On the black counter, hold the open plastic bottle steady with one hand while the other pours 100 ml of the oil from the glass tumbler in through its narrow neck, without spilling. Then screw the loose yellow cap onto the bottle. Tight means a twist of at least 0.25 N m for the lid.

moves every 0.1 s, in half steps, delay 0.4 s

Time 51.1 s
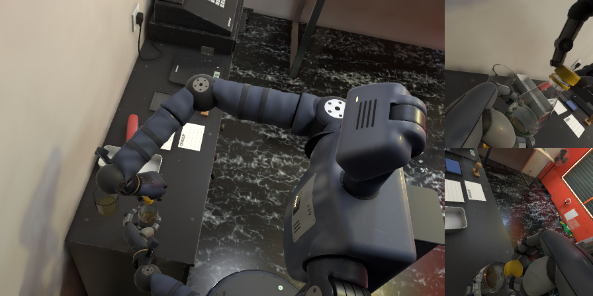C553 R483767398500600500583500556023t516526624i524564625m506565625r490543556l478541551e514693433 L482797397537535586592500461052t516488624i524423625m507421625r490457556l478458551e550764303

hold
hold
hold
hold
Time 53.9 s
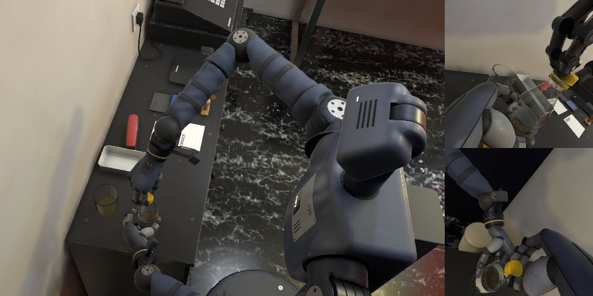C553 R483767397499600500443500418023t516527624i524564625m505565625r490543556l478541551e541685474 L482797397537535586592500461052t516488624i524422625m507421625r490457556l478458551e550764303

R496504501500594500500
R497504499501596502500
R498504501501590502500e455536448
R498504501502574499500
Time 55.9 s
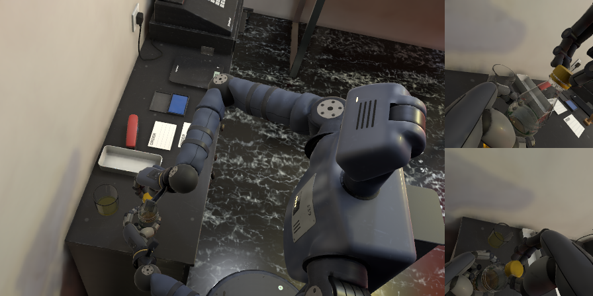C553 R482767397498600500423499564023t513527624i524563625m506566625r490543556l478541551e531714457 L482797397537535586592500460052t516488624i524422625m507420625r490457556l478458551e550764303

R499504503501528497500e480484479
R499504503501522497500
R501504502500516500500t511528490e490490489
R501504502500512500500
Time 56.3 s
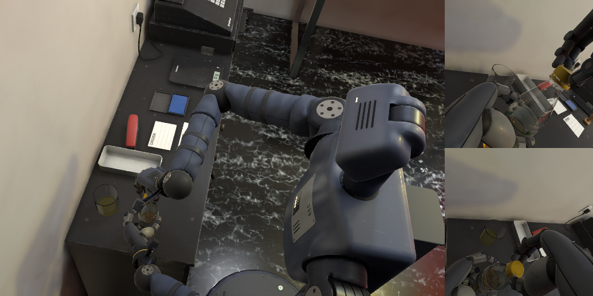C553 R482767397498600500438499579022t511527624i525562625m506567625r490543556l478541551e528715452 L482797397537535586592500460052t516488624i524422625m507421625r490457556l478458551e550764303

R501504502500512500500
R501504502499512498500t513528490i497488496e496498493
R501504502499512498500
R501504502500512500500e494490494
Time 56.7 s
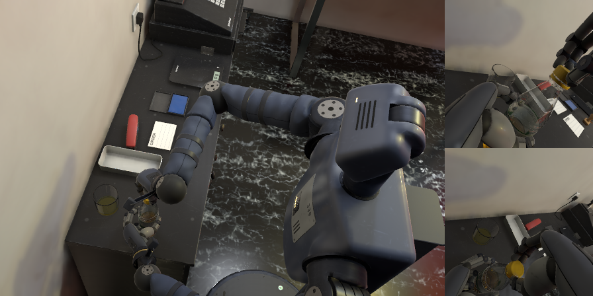C553 R482767397498600501452499588022t510527624i525562625m507567625r490543556l478541551e524711449 L482797397537535586592500460052t516488624i524422625m507420625r490457556l478458551e550764303

R501504502500510500500t514529489m499484493
R501504502502510499500e494492494
R501504502502512499500
R501504502500512500500t515529489i496488495e494492494
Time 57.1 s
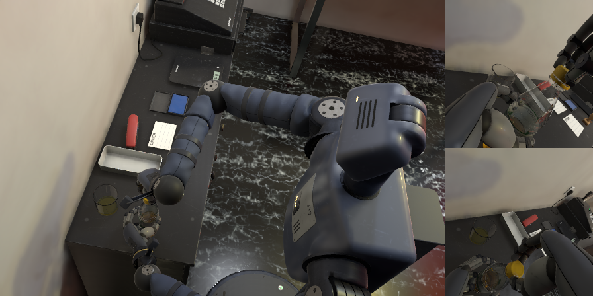C553 R482768397499600501458499591022t511527624i525562625m507567625r490543556l478541551e523710447 L482797397537535586592500460052t515488624i524422625m507420625r490457556l478458551e550764303

R501504502499512498500 Lm498510498
R501504502499512498500
R500500500500496500500t516529489i498488496m498483493 L500500500500500500500
hold
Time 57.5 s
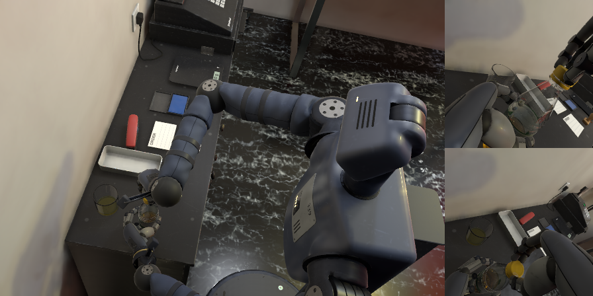C553 R482767397499600502463498593022t511527624i525562625m508567625r490543556l478541551e522709446 L482797398538535586592500460052t515488624i524422625m507420625r490457556l478458551e550764303

hold
hold
hold
hold
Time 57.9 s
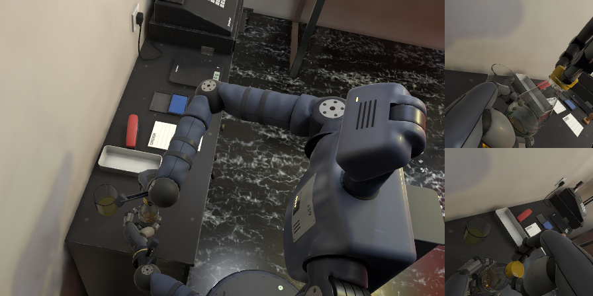C553 R482767397499600501466499594023t512527624i523562625m507567625r490543556l478541551e522708446 L483797398538535586591500459052t514488624i524422625m506420625r490457556l478458551e550764303

R500502500500502500500t492520493i499491497m499486495
Rt490507498 Lt503478497i499507499
R498500501i500492498m500493498
R500500500t493508498i499490497m500492498
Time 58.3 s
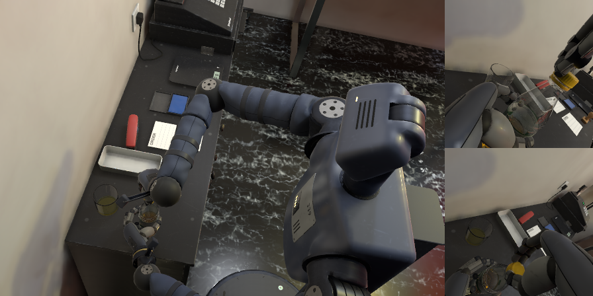C553 R482767398499600501464498593010t527536622i522558624m506563624r490543556l478541551e522708446 L483797398538535586591500459051t514489624i524423625m506421625r490457556l478458551e550764303

Rt493509497i499489496
Ri498488496m499492497
Rt494510495i498487495m499492496
Rt495507497i499489496m500494497
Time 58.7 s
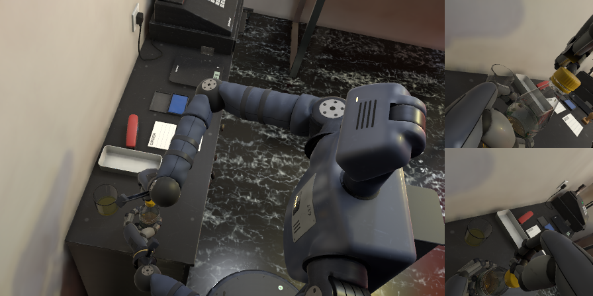C553 R482768398498600501465498594000t525549618i522556624m506554622r490543556l478541551e522708446 L483797397538535586591501460052t514490624i524424625m506422625r490457556l478458551e550764302

Rt492493502i501500499m501506501r500498504l501499502 Lt504477497
Rt491474505i501514501m501518503r500496506l501498506
Rt491466505i501520501m501523503r500498509l500499505
Rt492464505i500518501m500520502l500499503
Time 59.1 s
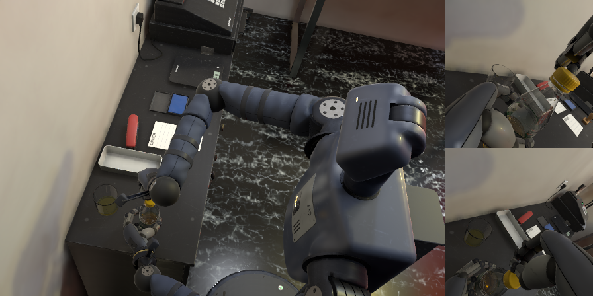C553 R482767398498600502465498594000t524550618i522556625m505551622r490543556l478541551e522708446 L483797397538535586591501460052t514490624i524424625m506422625r490457556l478458551e550764302

Rt493468502l500500502 L495500504
Rt493473501m499504500
Rt493478500i500500499r500500501l500500502 Lt507476498i499504500
Rt493483500l500500502
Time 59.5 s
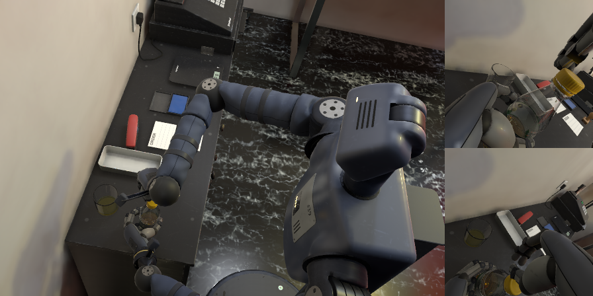C553 R482767398498600501465498594016t520537621i524568626m507567625r490540562l479540556e522708446 L483797397538535586591501460052t514490624i524425625m506422625r490457556l478458551e550764302

Lt510476498
Rt494489499
Rt494491499 Lt511475497
Rt494493499
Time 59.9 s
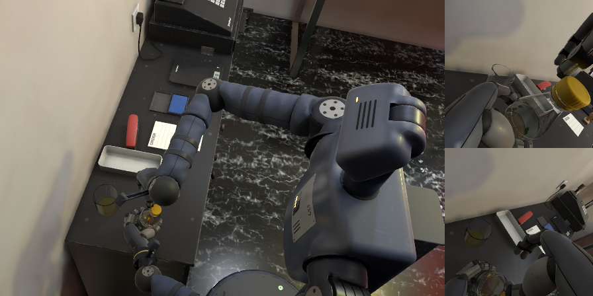C553 R481767398498600501466498594050t516512624i523577625m506577625r490540566l478539558e522708446 L483797397537535586592502460053t511491624i524426625m507421625r490457556l478458551e551764302

Rt494494500 Lt512475497
Rt494494500
Rt494494500
Rt494495500 Lt513475497
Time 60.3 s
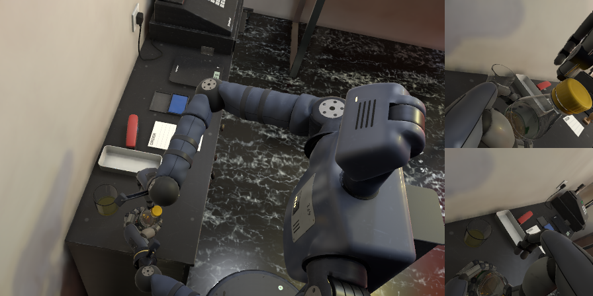C553 R481768398498600502466498594051t516511624i523577625m506577625r490540566l478539559e522708446 L483798397537535586592502460053t511491624i524426625m507421625r490457556l478458551e551764303

R501500497
R495500497t494495499e495488497
R487500500t494495499e493480498
R482498504t495495499e493478498
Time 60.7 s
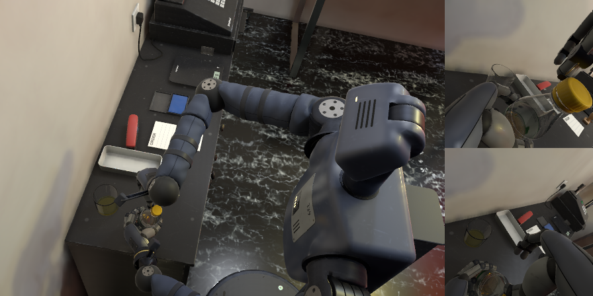C553 R481767398498600501466498594049t515513625i523577625m506577625r490540566l478539559e522708446 L483798397537535586592502460053t512491624i524426625m507421625r490457556l478458551e551764303

R477496508t496495500e493476498 Lt510476497i498506499
R472492511t497496500e491466499
R473480513t498497500e492460501 Lt505477497i499507499
R479464511t499498500e496460506
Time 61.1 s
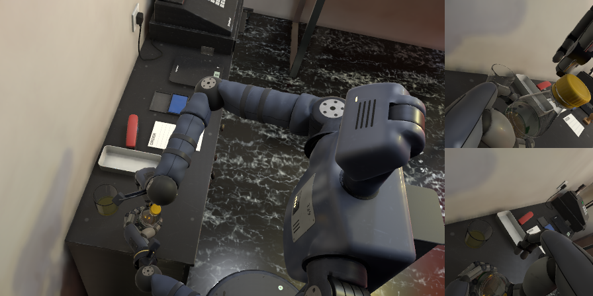C553 R480767399498600501465498594048t513515624i523577625m506577625r490540566l478539559e521706446 L483798397537535586592502460052t515491624i524426625m506421625r490457556l478458551e551764303

R487450511t500499500e496448508 Lt498479497i500509498
R496444512t503503500e496430508 Lt496481497i500510498m500510498
R504444518t503504500e503432514
R512448523t503504500e513444525 Lt496481498
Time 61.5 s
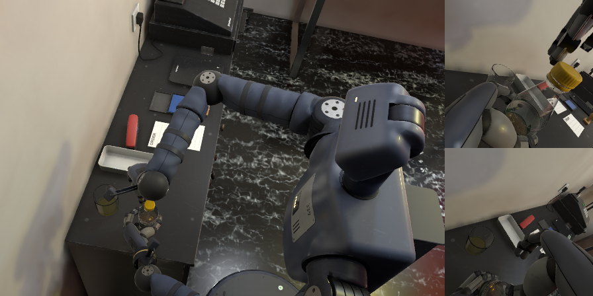C553 R474765401499600501465498594050t512513624i523577625m506577625r490540566l478539559e519697446 L482797398537535586592501460051t523488624i523423625m505421625r490457556l478458551e550764303

R517456530e515452527
R520464533e518460528
R517470532e520468529
R517476530
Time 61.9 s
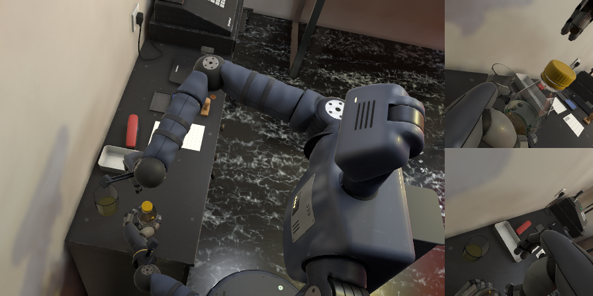C553 R473754404498600501465498594048t513514624i523577625m506577625r490540566l478539559e519687448 L482798398538535586592500460050t520487624i523423625m505420625r490457556l478458551e550764302

R513480521 Lt498481497m501511498
hold
hold
hold
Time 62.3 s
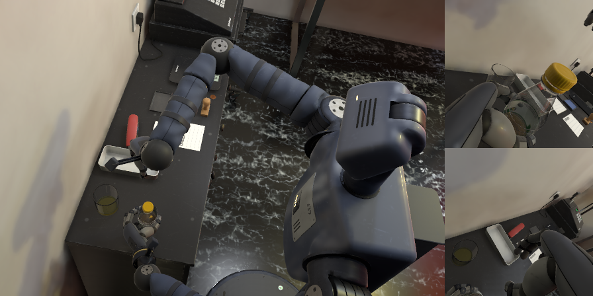C553 R476746411498600501465498594046t515516624i523577625m506577625r490540566l478539559e523678454 L482797398538535586592500460051t518487624i523424625m505420625r490457556l478458551e550764303

L499498504496500499500
L497498511489500497500
L496498514484500497500
L497500516482500496500
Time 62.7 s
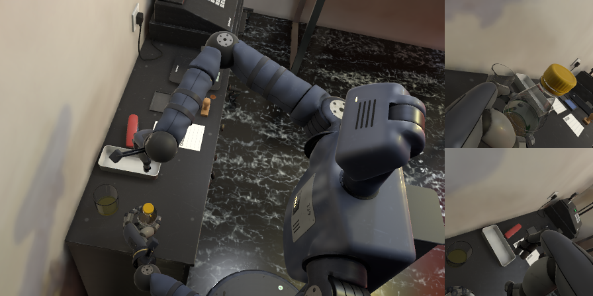C553 R478744413499600501465498594046t515516624i523577625m506577625r490540566l478539559e525677457 L482797398538535586592500460051t516487624i524424625m506420625r490457556l478458551e550764303

L497500516480500496500
L497502516480500498500t499481498m500512497
L496502514482500498500
L500502513484500497500
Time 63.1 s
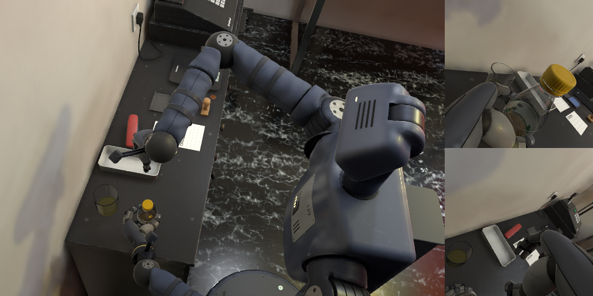C553 R478744413499600501465498594046t515516624i523577625m506577625r490540566l478539559e525677457 L482798399538540583591496460050t516487624i524424625m506420626r490457556l478458551e548763302

L500502506
hold
hold
hold
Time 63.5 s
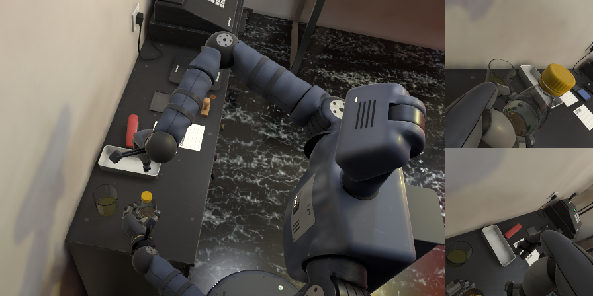C553 R478744413499600501465498594046t515516624i523577625m506577625r490540566l478539559e525677457 L481798403540551576591487461050t516487624i524424625m506420625r490457556l478458551e543761303

hold
Lt499486498i499506499m501509498
Lt500495500i500502500m500503500
Lt500501500i500499500m500499500
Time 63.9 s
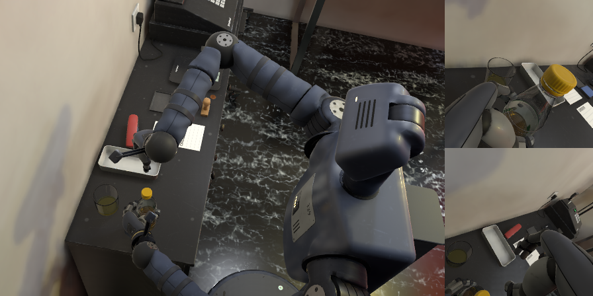C553 R478744413499600501465498594046t515516624i523577625m506577625r490540566l478539559e525677457 L481798404540553575591486461050t515487624i524424625m506420625r490457556l478458551e543761304

Lt500502500i500498500m499498500
Lt500503500i500497500m500497500
L500500500t500503500i500496500m500497500
Lt500511500i500485500m500488500r500502504l501502502
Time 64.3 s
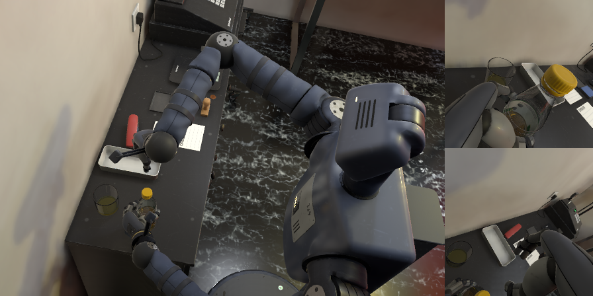C553 R478744413499600501465498594046t515516624i523577625m506577625r490540566l478539559e525677457 L481799404540553575591486461051t515488624i524423625m506419625r490457556l478458551e543761304

Lt499518500i500478500m500482500r500501503l501502506
Li499485501r500502507l500501504
Lt500507499i499493499r500501504l500501503
Li500498500r500500504l500500502
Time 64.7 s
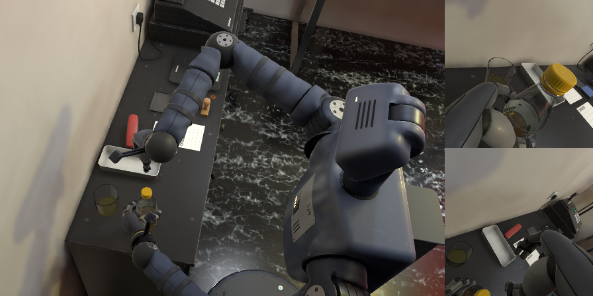C553 R478744413499600501465498594046t515516624i523577625m506577625r490540566l478539559e525677457 L481799403540553575591486461059t516491624i524419625m506415626r490457556l478458551e543761304

Lr500500502
Lr500500502l501500502
Lr500500502
Lr500500502l500500502
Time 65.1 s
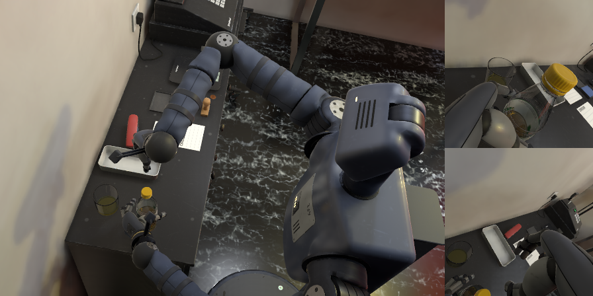C553 R478744413499600501465498594046t515516624i523577625m506577625r490540566l478539559e525677457 L481799403540553575591486461095t515508624i523400626m506398626r490459562l478460556e543761304

Lr500501501l500500501
L499498496r500501501
L492494484
L482490466
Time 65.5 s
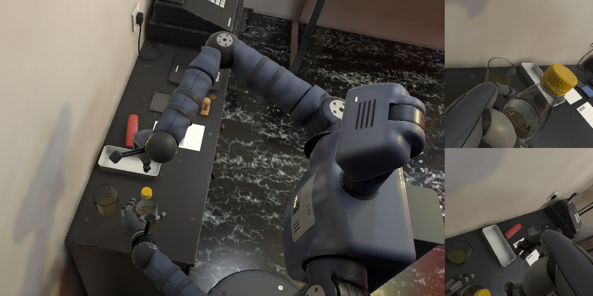C553 R478744413499600501465498594046t515516624i523577625m506577625r490540566l478539559e525677457 L481799404540553575591486461096t515508624i524397625m506398626r490459565l479461558e543761304

L471484446
L464478432
L459474423
L459474421
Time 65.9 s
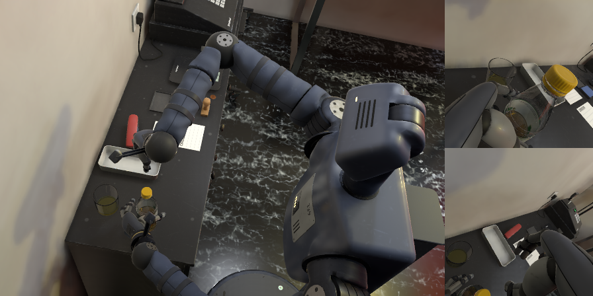C553 R478744413499600501465498594046t515516624i523577625m506577625r490540566l478539559e525677457 L481798402540553575591486461096t515508624i524397625m506398626r490460566l478461559e542761303

L461474429
L471480444
L485490469
hold
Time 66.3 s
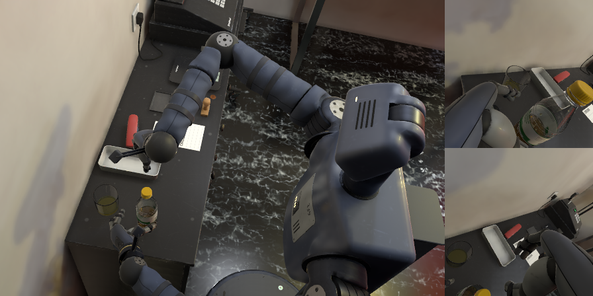C553 R478744413499600501465498594046t515516624i523577625m506577625r490540566l478539559e525677457 L474794389540553575591486462096t515508624i524397625m506398626r490460566l478461559e540760294

hold
L500500500
hold
hold
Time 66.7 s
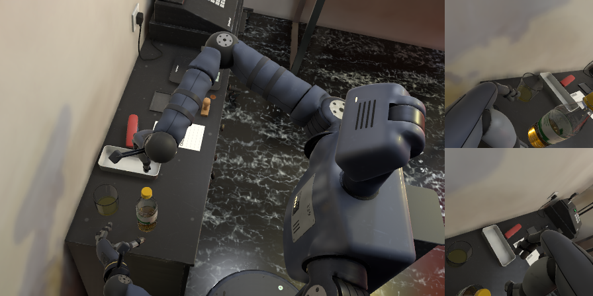C553 R478744413499600501465498594046t515516624i523577625m506577625r490540566l478539559e525677457 L467790377540553575591486461096t515508624i524397625m506398626r490460566l478461559e537758287

hold
hold
hold
hold
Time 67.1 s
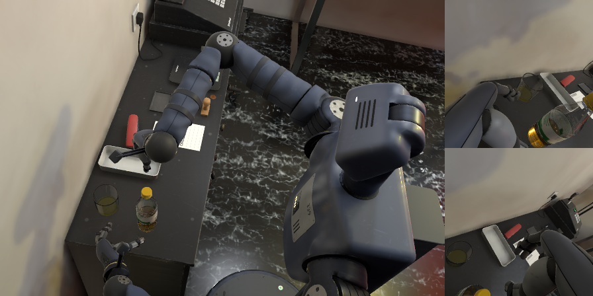C553 R478744413499600501465498594046t515516624i523577625m506577625r490540566l478539559e525677457 L467790377540553575591486461096t515508624i524397625m506398626r490460566l478461559e537758287

hold
hold
hold
hold
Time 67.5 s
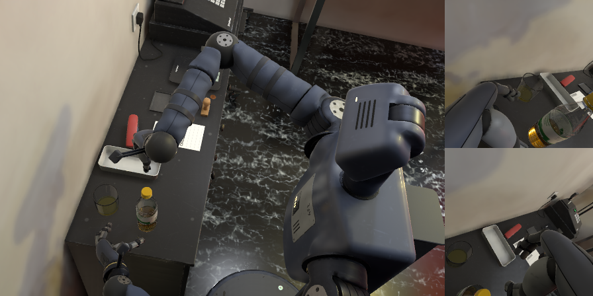C553 R478744413499600501465498594046t515516624i523577625m506577625r490540566l478539559e525677457 L467790377540553575591486461096t515508624i524397625m506398626r490460566l478461559e537758287

hold
hold
hold
hold
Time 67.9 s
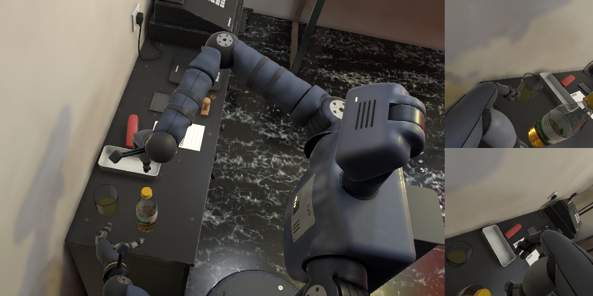C553 R478744413499600501465498594046t515516624i523577625m506577625r490540566l478539559e525677457 L467790377540553575591486461096t515508624i524397625m506398626r490460566l478461559e537758287

hold
hold
hold
hold
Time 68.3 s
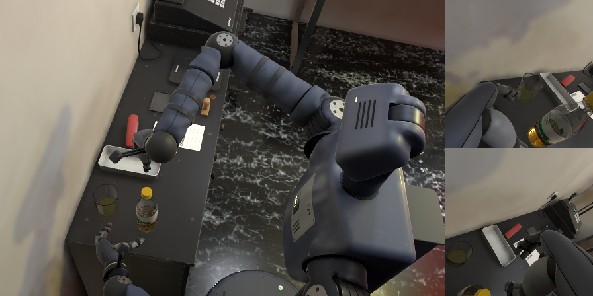C553 R478744413499600501465498594046t515516624i523577625m506577625r490540566l478539559e525677457 L467790377540553575591486461096t515508624i524397625m506398626r490460566l478461559e537758287

done
